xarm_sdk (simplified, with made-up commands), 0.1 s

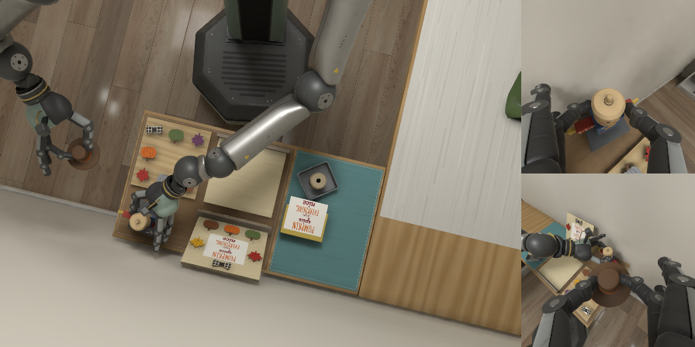R 523 -360 381, 64 36 -68, 49 -87 1, 26, tips 0 -22 144, 23 78 145, 0 22 146, -23 78 145. L 682 -259 164, 55 -60 -58, -73 -68 0, 43, tips 0 31 145, 23 -87 141, 0 -30 147, -23 -79 145. Base. Camera 615 48 1454, -6 0 -100, -6 100 1
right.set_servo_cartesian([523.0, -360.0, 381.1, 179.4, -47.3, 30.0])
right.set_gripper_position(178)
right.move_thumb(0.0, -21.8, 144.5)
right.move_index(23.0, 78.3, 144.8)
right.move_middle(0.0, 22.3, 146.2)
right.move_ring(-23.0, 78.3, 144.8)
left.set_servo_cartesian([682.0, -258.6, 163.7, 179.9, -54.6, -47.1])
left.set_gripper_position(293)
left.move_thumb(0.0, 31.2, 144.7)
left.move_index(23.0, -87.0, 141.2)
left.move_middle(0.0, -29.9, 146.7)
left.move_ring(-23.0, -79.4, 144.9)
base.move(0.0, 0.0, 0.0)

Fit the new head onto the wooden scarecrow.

right.set_servo_cartesian([523.3, -359.9, 381.0, 179.4, -47.3, 29.9])
right.set_gripper_position(77)
right.move_thumb(0.0, 0.5, 134.9)
right.move_index(23.0, 78.0, 145.0)
right.move_middle(0.0, -12.6, 130.1)
right.move_ring(-23.0, 78.0, 145.0)
left.set_servo_cartesian([681.9, -258.1, 162.6, 179.9, -54.5, -47.1])
left.set_gripper_position(298)
left.move_thumb(0.0, 31.4, 144.5)
left.move_index(23.0, -87.0, 141.3)
left.move_middle(0.0, -30.0, 146.2)
left.move_ring(-23.0, -78.6, 146.2)
